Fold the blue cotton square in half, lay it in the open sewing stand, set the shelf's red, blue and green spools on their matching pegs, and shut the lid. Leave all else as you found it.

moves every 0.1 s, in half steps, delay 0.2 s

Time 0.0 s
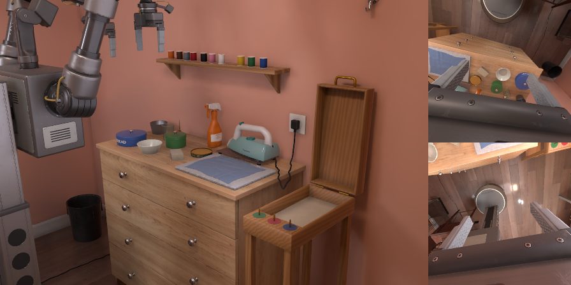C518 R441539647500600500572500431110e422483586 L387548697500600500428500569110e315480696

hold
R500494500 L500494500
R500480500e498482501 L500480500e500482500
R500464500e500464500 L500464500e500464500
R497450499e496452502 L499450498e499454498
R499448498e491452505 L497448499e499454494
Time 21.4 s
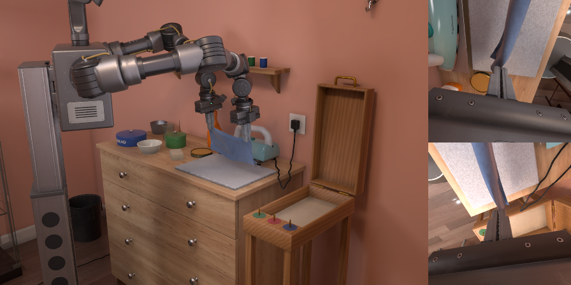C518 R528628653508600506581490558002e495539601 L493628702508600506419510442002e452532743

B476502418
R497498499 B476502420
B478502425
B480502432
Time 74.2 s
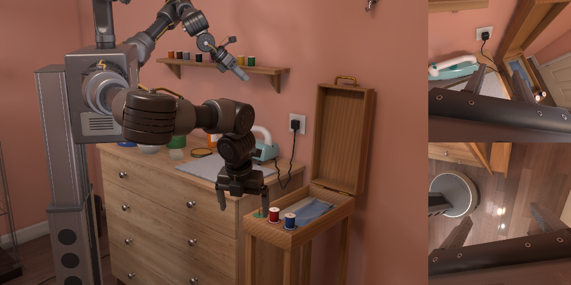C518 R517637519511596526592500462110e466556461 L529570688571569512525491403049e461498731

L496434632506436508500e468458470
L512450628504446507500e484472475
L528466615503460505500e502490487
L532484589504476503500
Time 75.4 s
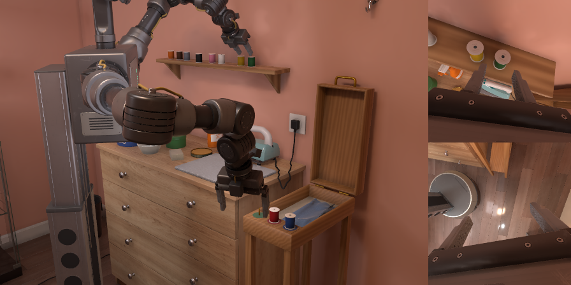C518 R517637519511596526592500462110e466556461 L532551733544571555578500438049e453486724

L511510512
L521522523
L527532529
L528536531502502499500
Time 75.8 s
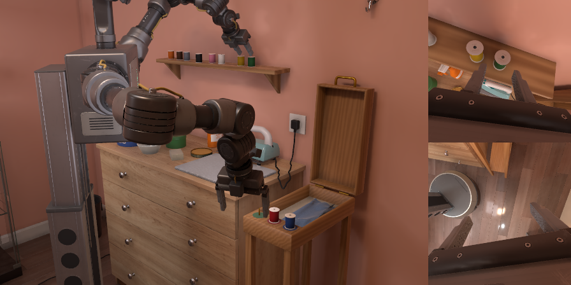C518 R517637519511596526592500462110e466556461 L533552734543571556579500439049e454486724

L524532528
L517526523
L511522517
L509518513
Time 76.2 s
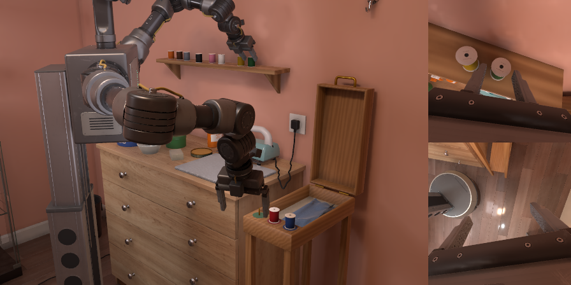C518 R517637519511596526592500462110e466556461 L538559740543571556579501438049e457491727

L506510508
hold
L500500500
L498500501500500500478
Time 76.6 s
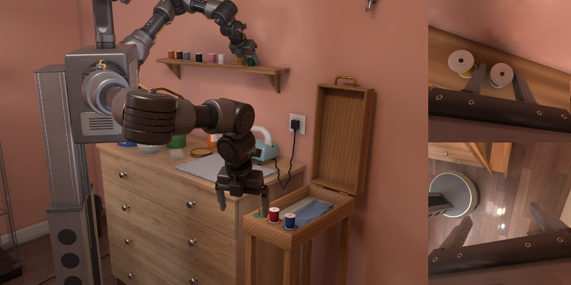C518 R517637519511596526592500462110e466556461 L541562742544571556579500438049e459494729

hold
L500500500
hold
hold
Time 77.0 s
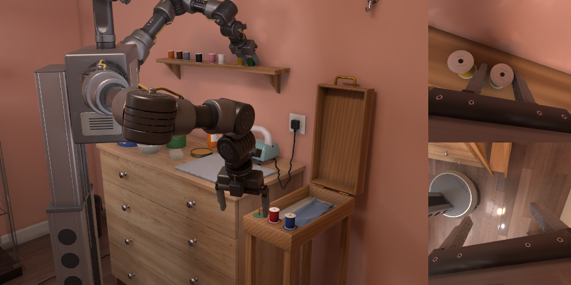C518 R517637519511596526592500462110e466556461 L540563743544571556578500438039e459494729

hold
L499496498500500500491
L495480496
L490464490e483478489
L471466472e476472485
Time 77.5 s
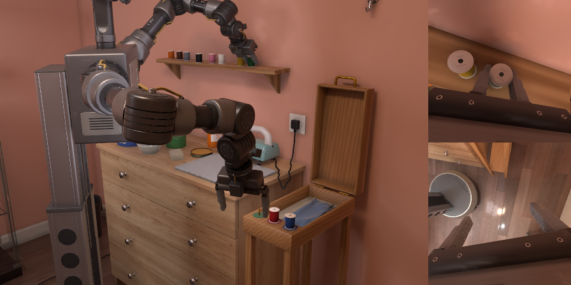C518 R517637519511596526592500462110e466556461 L540562742544571556579501438032e459494729

L453478455e476472485
L444486446e476472485
L447490447e480474484
L457496457e485480485
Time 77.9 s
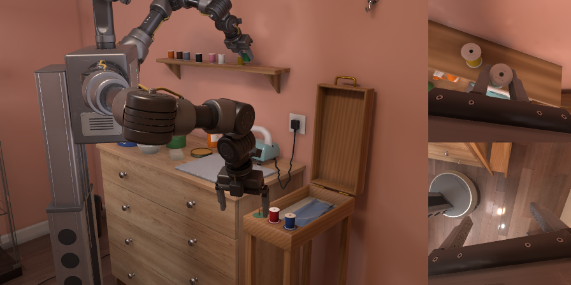C518 R517637519511596526592500462110e466556461 L534556736544570556578500438032e455489727

L471498470498498501500e489486488
L485500485e494490492
Le499496498
hold
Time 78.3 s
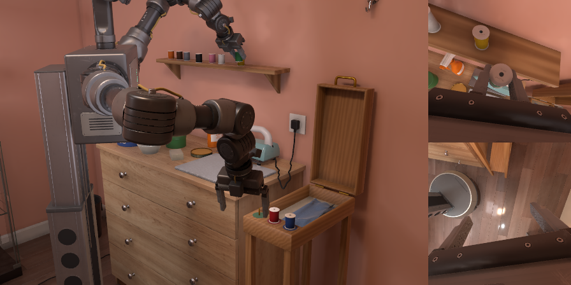C518 R517637519511596526592500462110e466556461 L526555728544570556579500438032e452485724

hold
hold
L501516481500510500500
L507538458500522500500
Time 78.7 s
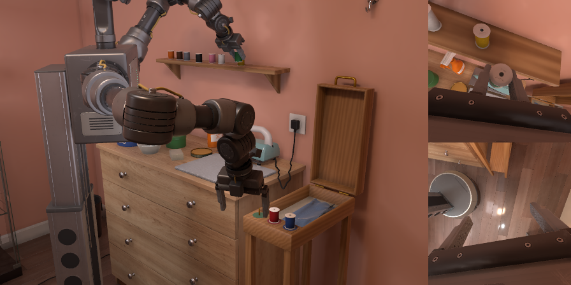C518 R517637519511596526592500462110e466556461 L526555728543571556579500439032e452484723

L515566431500534500500
L522584411500546500500
L529596398500554500500e552538499
L532598394500558500500e560558511
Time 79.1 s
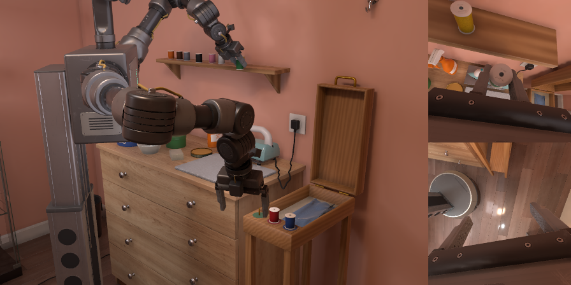C518 R517637519511596526592500462110e466556461 L528565717553571548567500426032e455486724

L528600392498560501500e568582525
L525598391497560499500e568606538
L521598391497562499500e560612536
L517600391499562498500
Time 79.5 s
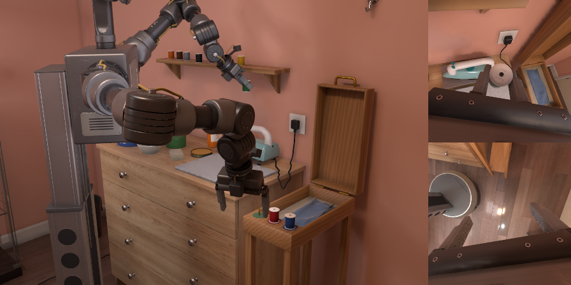C518 R517637519511596526592500462110e466556461 L534585695566571523532501405032e468498725

L507598387499564498500
L498594387499562498500
L487594387499560498500e527618522
L479592389499558498500e525616512
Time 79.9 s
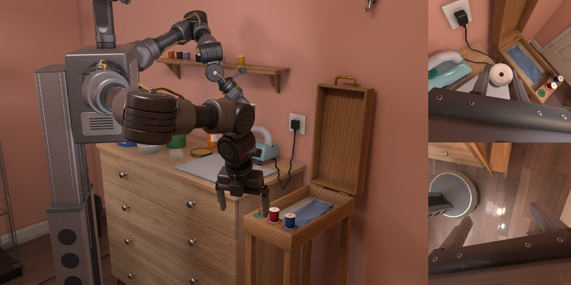C518 R517637519511596526592500462110e466556461 L536605673570571493489501401032e479520730

L473594387497558499500e522616504
L470592389497554499500
L465594392499550498500
L462594391500548500500
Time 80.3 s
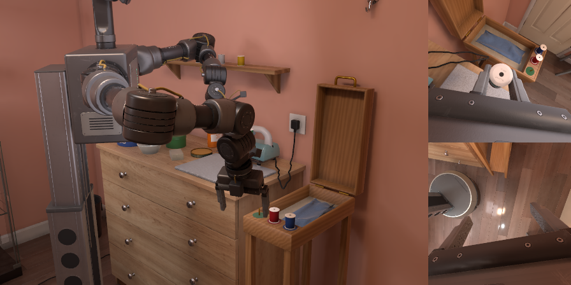C518 R517637519511596526592500462110e466556461 L532625649561571466451500413032e486543732

L466594394500542500500e529594444
L474594401499534498500e526590438
L488590414499526498500e522580436
L501578429500516500500e517566439
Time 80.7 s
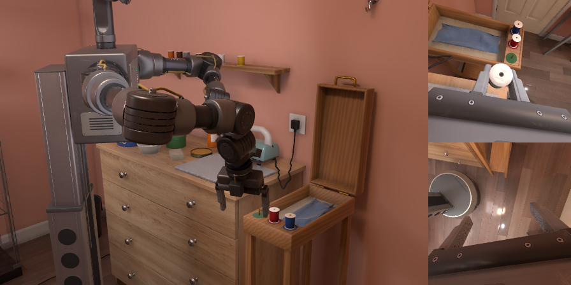C518 R517637519511596526592500462110e466556461 L525644628548571449427500432032e491563724

L509560450500508500500e512548450
L511540469500504500500e507530467
L507520487e503514485
L503506496e502504495
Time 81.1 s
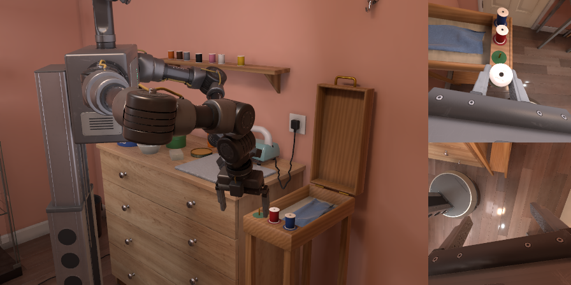C518 R517637519511596526592500462110e466556461 L525659614542571444420500440032e495577711

Le500502500
hold
hold
L512504484
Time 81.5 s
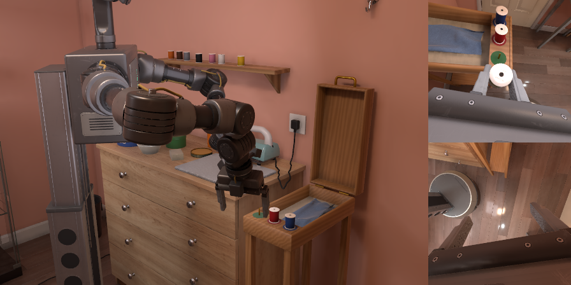C518 R517637519511596526592500462110e466556461 L526660613542571444420500440032e496579709

L525506466
L536508453
L538508448499500498500
L535510452
